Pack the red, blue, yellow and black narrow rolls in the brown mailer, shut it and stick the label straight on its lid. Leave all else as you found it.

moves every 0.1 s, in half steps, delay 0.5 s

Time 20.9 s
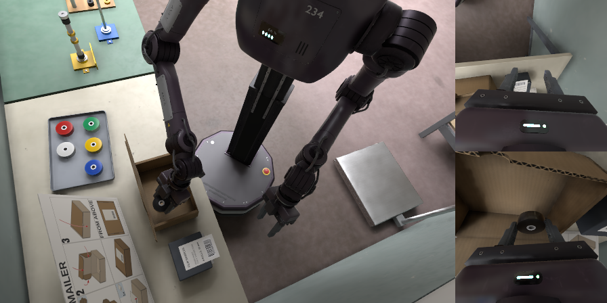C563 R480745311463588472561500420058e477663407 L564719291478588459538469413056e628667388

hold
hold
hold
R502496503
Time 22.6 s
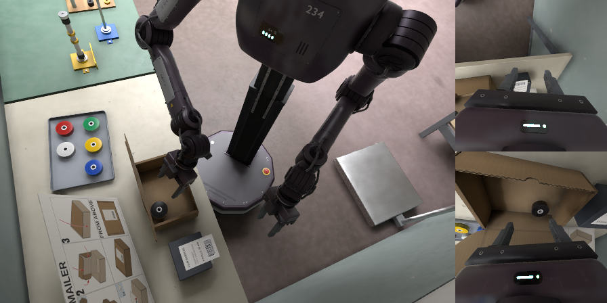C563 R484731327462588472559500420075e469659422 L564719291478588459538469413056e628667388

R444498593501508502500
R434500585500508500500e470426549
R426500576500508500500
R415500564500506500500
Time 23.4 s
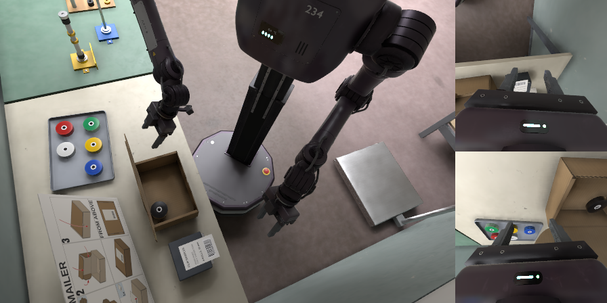C563 R464730370458588477548500412075e454634452 L564719291478588459538469413056e628667388

R396500514502504499500
R394500511502504499500
R396500510501504497500
R397500509501504497500
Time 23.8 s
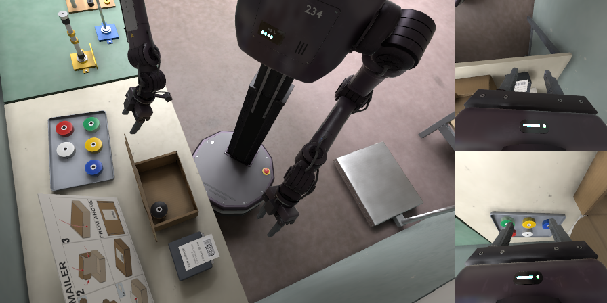C563 R443730382458588479544499410075e448619455 L564719291478588459538469413056e628667387

R397504509502504499500
R406518508
R418532504500502500500e509554477
R450540500500502500500
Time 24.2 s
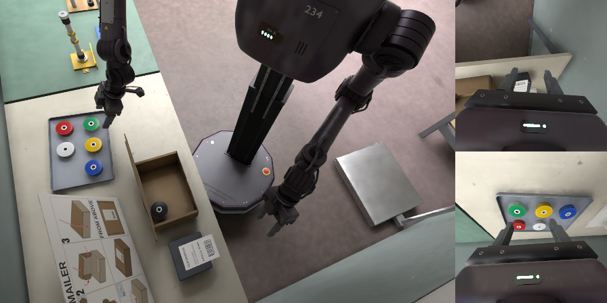C563 R419731385458589481541500409075e446614454 L564719291478588459538469413056e628667388

R479538497
R497522499
R503504501
hold
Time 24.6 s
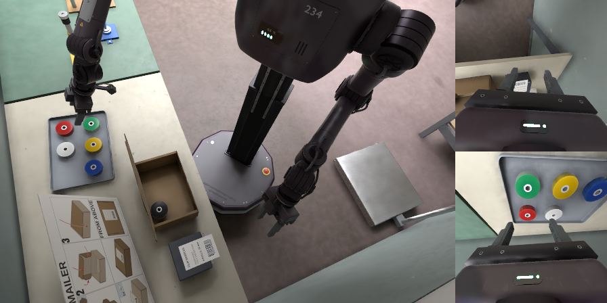C563 R396733387459590483539500408075e446619452 L564719291478588459538469413056e628667388

hold
hold
hold
hold
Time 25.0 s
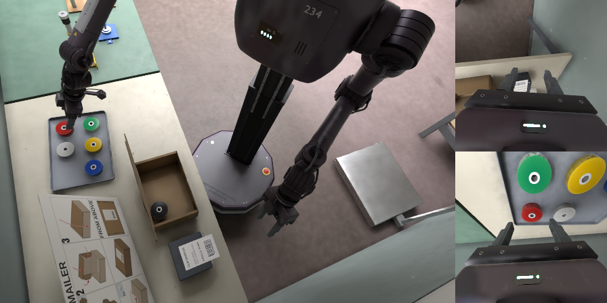C563 R389741387460590483538500407075e448628448 L564719291478588459538469413056e628667388

R503496501
hold
hold
hold
R492514496
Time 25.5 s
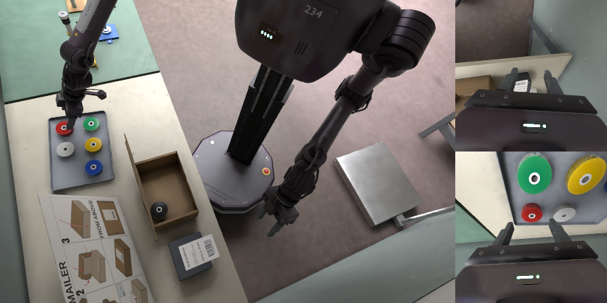C563 R389741387459590483538500407075e448628448 L564719291478588459538469413056e628667388

R484534491502500499500
R483546490
R481546489
R484540491
R488532493
R494516499
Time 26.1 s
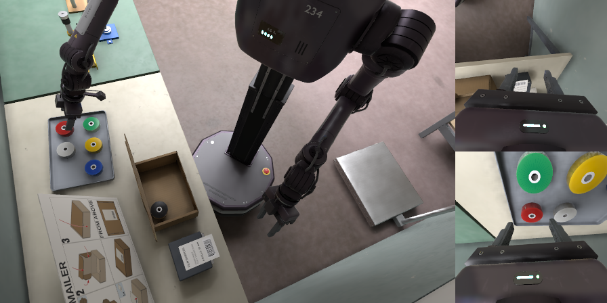C563 R387744386459590483538500407075e449630447 L564719291478588459538469413056e628667388

hold
R501496502
R501496502500500500470
hold
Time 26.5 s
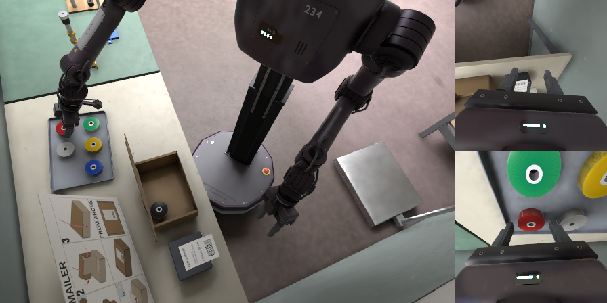C563 R383754384460590484538500407075e452640437 L564719291478588459538469413056e628667388

hold
hold
hold
hold
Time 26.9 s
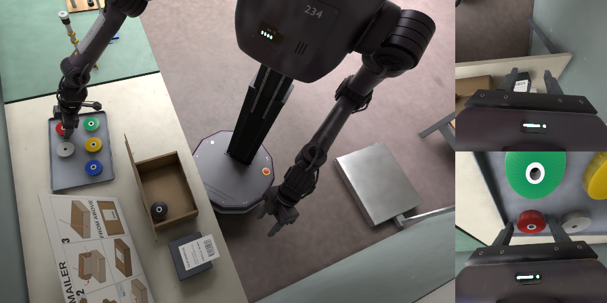C563 R382755384460590484538500407075e452642434 L564719291478588459538469413056e628667388

R503494501
R504476502
R508454502
R519428504
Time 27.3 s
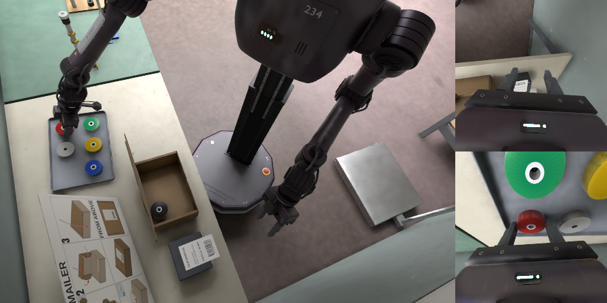C563 R382755384460590484538500407058e452642434 L564719291478588459538469413056e628667388

R534414504
R559426501498498501500
R584448499498496501500e484432537
R600468498
R606482496499498503500
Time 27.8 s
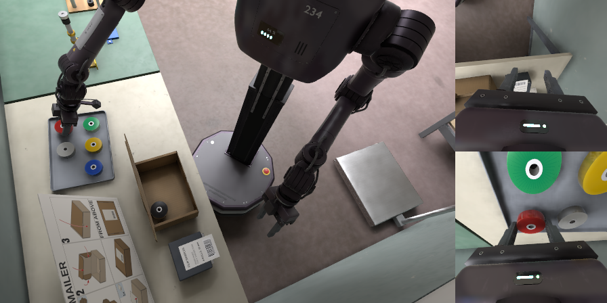C563 R383750384460590484538500407058e451639438 L564719291478588459538469413056e628667388

R609490497499496503500
R604490497498496501500
R604488497498496501500
R606488496
